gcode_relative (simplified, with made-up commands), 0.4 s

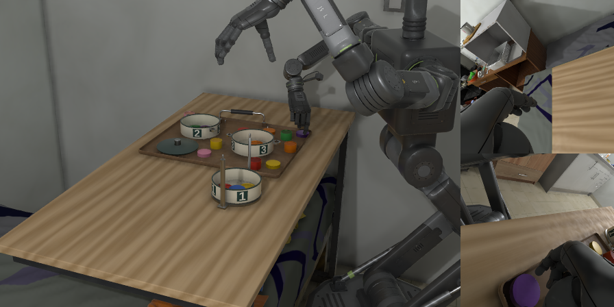R 226 -392 34, 0 -1 -100, -12 99 -1, 30, tips 15 15 124, 15 78 125, 6 44 74, -10 40 65, -21 39 59. L 523 317 494, 0 0 -100, -100 0 0, 96, tips 15 12 123, 21 -106 124, 4 -106 125, -13 -107 122, -28 -104 102. Base. Camera 672 1602 832, -8 -91 -41, -100 9 1

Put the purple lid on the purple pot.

T1 G91 G1 X0.3 Y-0.4 Z-11.5 A0.0 B0.0 C0.0 S33.5
